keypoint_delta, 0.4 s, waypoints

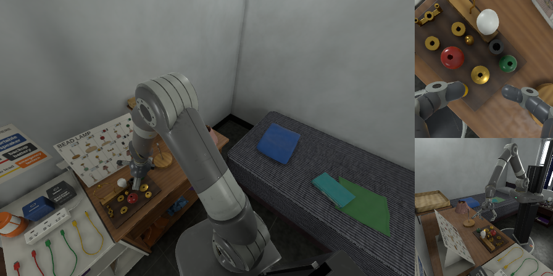R -366 759 417, -33 94 2, -2 -3 100, 52, tips 0 -39 161, 30 124 158, 0 36 163, -30 124 158. Base. Camera 1649, 0 73 69, 100 0 0

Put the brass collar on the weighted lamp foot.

R490574496504502494502502503t500499500i500502499m500500500r500502499 B500500500
